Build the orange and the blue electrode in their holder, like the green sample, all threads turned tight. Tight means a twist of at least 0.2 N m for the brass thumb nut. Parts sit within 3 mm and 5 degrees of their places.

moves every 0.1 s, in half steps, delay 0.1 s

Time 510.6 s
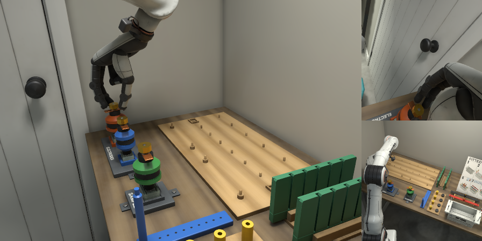C522 R452564441494600495410497544031t521541676i534593678m509593678r487556589l470555580e411474370

Rl500500502
Rr499501502
R499500497502498501500r499501502l500501502
hold
R499498497
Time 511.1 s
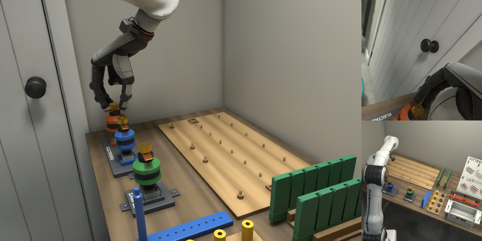C522 R452564441494600496410496543031t521541676i534593678m509593678r486557593l470555584e411474370

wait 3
Rt500504500i500496500m500495500
hold
Rt500504500i500495500m500495500
Rt500503500i500496500m500497500
Rt500504499i499498499m500498499
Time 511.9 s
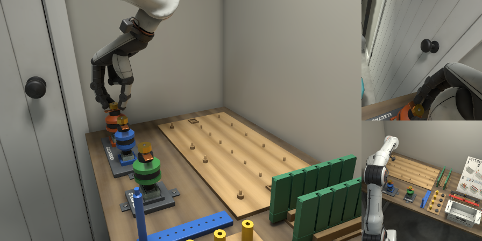C522 R452564441494600496410496543023t521545676i534589678m509588678r486557594l470555584e411474370

Rt502517494i498492497m500492496r500501497l501501497
Rt502521492i498490496m499490495r500500496l501501496
Rt502523492i498488496m499489495r500500496
Rt502526490i498486495m499487494r500500496l501501496
Rt503529489i497484495m500486494r500501496
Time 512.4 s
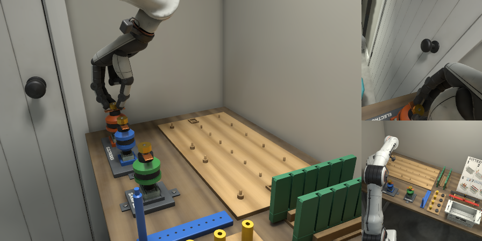C522 R452564441494600496410496543015t522549675i533587677m508585677r486557590l470556581e411474370

Rt503531488i497483494m500485493r500501496l501501497
Ri497482494r500501496l500501497
Rt503529489i498484494m499486494r500501496l500501497
Rt503526490i498485495m499488495r500501496l500501497
Rt502523492i497487496m499489496r500501497l500501497
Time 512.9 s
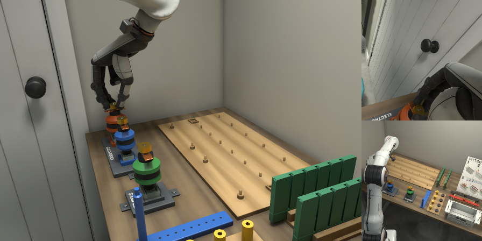C522 R452564441494600496410496543014t521550675i534586677m509584676r486558583l470558575e411474370

R498496499t502520493i497488496m500492497r499501497
Rt502518494i497489496m500493497r499502498
Rt501516495i498490497m501494498
Rt501515495r500502499
Rm500495498
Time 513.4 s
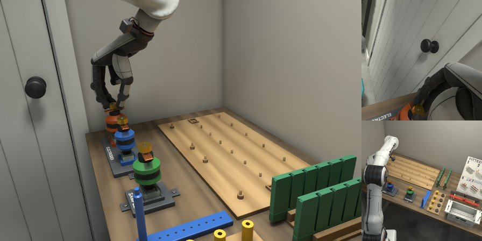C522 R451564441494600496410496543015t521549675i534587677m508584677r486560580l469559572e411474370

Rt501518494i498489496m500493497r500501500
Rt503529489i497483494m499487494
Rt503530488
Rt503532488i496481494m500486494
Rm500486494
Ri496481493
hold
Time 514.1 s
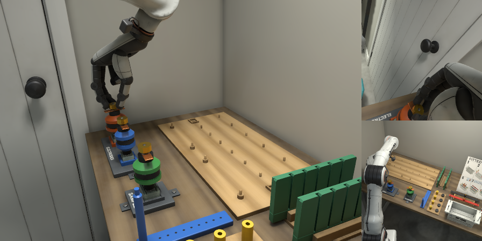C522 R451564441494600496410496543014t521550675i534587678m508583677r486561580l469559572e411474370

hold
R499498497500510500500
R499498497500522500500
R501498496500526500500
R501498496501526498500t505536484i496478491m500484492
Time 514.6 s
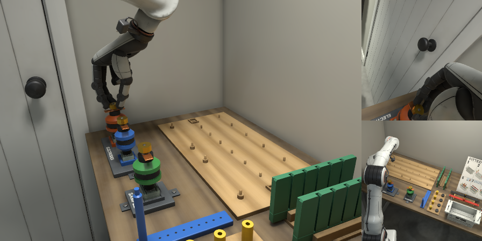C522 R451564441493600496414496550013t521550675i534586678m508583677r486561580l469559572e410473368

R499498497501526498500t506541481i496476490m499481490
R498498496500526500500t508543480i496476490m499480490
R498498496500526500500t510545478i495475490m499478489
R499496497501524498500
R499496497501518498500t512543479
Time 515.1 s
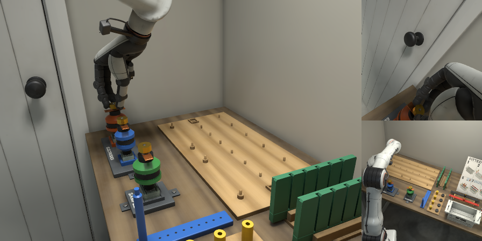C522 R451564441492600497428497570012t517551675i534585677m507584677r486561580l469559572e406469363

R499498497503512499500t511542480m500479490
R499498497500498500500t512541481i496476490m500480490
hold
hold
R498498499
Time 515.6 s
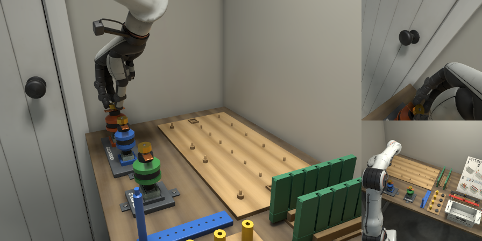C522 R451564440492600497433497574011t518551675i535585678m506583677r486561580l469559572e405468362

R498498499500502500500
Rt511539482m501481491
Rt511538483i494477491m501482492
R499498497501508498500t511537484m501483492
R499498497501516498500t511536484i494478491
R499498494500518500500t511535485m500483492
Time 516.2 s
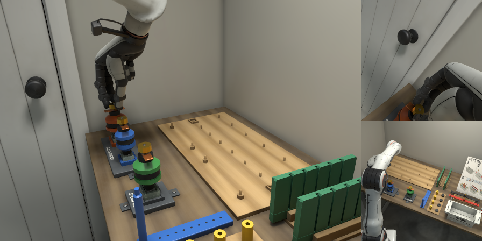C522 R451564441493600498436497576012t519551675i535586678m508584677r486561580l469559572e404468361

R501496496500518500500t510534485i495478491m500484492
R499496497501518498500t510534486
R499498497501518498500m499484493
R499498497502518501500
R499496497500518500500t510534486
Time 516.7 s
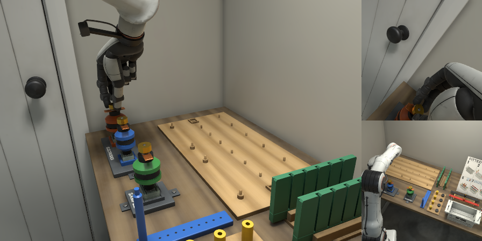C522 R451564440492600499449497586013t519550675i534586678m508583677r486561580l469559572e400466358

R499496497501514498500
R498498499501510498500t512535485m500484492
R499498497500508500500
R499498497500500500500
hold
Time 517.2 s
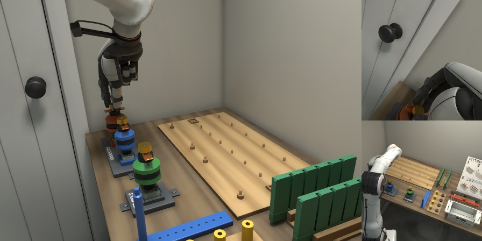C522 R451564440492600500457497590013t519551675i534586678m508583677r486561580l469559572e397464355

hold
hold
hold
Rt512536484i495476490
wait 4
R500498500500500500500t512535485
R500498500500490500500t506517494i497489496m500492497
R500496500500480500500t499500500i500501500m500500501
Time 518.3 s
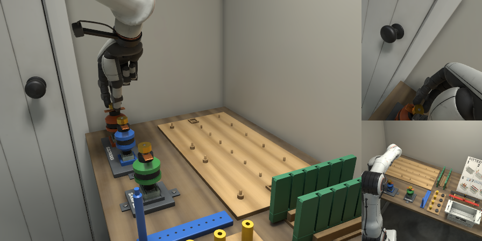C522 R451564440492600500454497588013t520550675i534586678m508583677r486561580l469559572e398465356

R498496499500476500500t499499500m500501500
R498496499500478500500t500499500i500501500m500502500
R501496498500488500500t500499499i500501499m500502499
R501498498t500498500i500502500m500503500
Rt501491500i499507500m501509500r500500504l500500503
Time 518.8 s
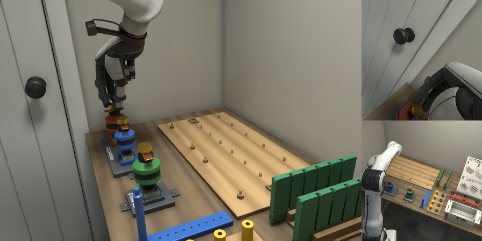C522 R452563440493600499439496579019t519547675i535589678m507586677r486561580l469559572e402467359

Rt501492501i499508500r500499506l500499505
Rt501494501i499504500r500495507l502495506
Rt501498501i500499500r500497507l501497507
Rt501500500m501499500r500498508l501498507
R498492499500498500500t501504500i500499500
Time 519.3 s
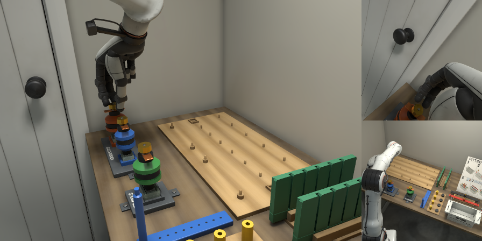C522 R452563440493600499439496579035t521539676i534595678m508594677r486557589l470555581e402467359

R498488499500502500500t501512498i499497499m500496499r500501500l501501500
R498490499498516499500t501502500i500498500m500499500r500500501l500501500
R499494497498530499500t500496501m500501501l500500501
R501496498498536499500
R501498498500538500500
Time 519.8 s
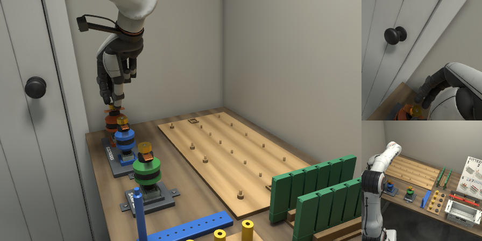C522 R452562441493600498449498586028t522543676i534593678m509592677r486557593l470556584e399465357

R501498498501540498500t500499500
R499498497501540498500
R499496497501538498500
R499498497501538498500
R499496497501538498500
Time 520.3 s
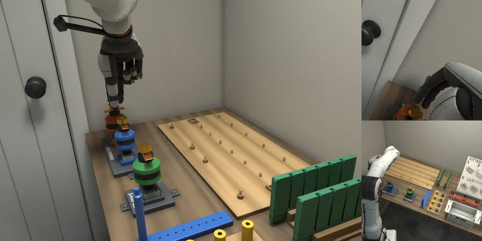C522 R452562441492600500487499599032t521540677i534593678m509593678r486557594l470555585e390462351

R498498496501536498500
R498498496501536498500
R498498496501538498500
R498496496501538498500
R498496496501536498500
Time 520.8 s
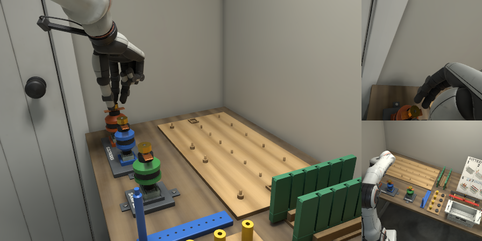C522 R452562440493600503523498597032t521540677i534593678m509593678r486557594l470555585e381460344

R498498496501538498500
R498498496501538498500
R498498496500536500500
R498498496500536500500
R497498498500536500500
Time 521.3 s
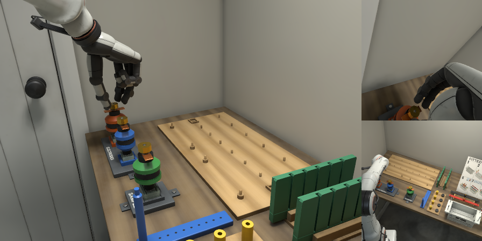C522 R452561439495600506555498583032t521540677i534593678m509593678r486557594l470555585e373460338

R497498498500536500500
R497498498502534501500
R498500496502536504500
R499500497504536505500
R499500497504536505500
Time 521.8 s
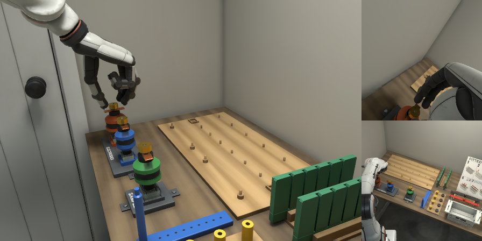C522 R451561439495599510580498560032t521540677i534593678m509593678r486557594l470555585e371460334

R499500494504536505500
R498500496504536505500
R496500495505536503500
R498500496505536503500
R497500498507536504500
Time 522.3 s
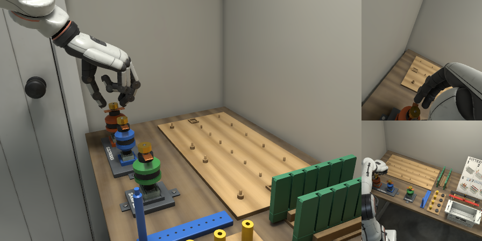C522 R451561439496599516596499529032t521540677i534593678m509593678r486557594l470555585e371460333

R497500498507536504500
R495500497505536503500
R495500497506536502500
R497500498508536503500
R497500498511534502500
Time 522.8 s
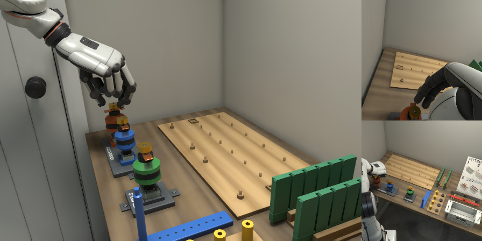C522 R450561438500597524600501495032t521540677i534593678m509593678r486557594l470555585e372460335

R495500497512532500500
R495500497513532502500
R495500497514532500500
R495500497513532499500
R494504498513532499500
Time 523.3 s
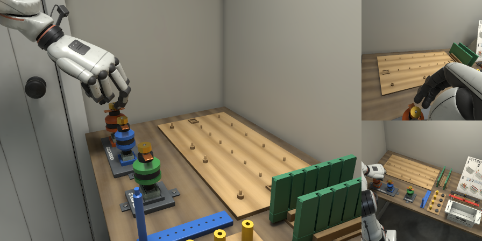C522 R449561438510593535593504464032t521540677i534593678m509593678r486557594l470555585e373460336

R496506499511532498500
R496504499507528497500
R497502501503520499500
R498508499500510500500
R501514498500504500500
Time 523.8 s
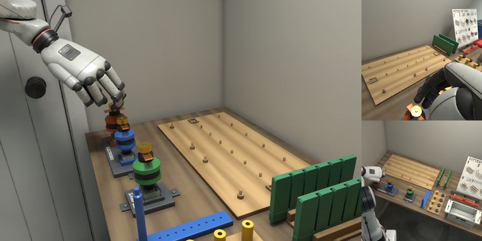C522 R449562439521590538582505443032t521540677i534593678m509593678r486557594l470555585e375460341

R501512498
hold
hold
R502502497501500503500
R503508495502502504500
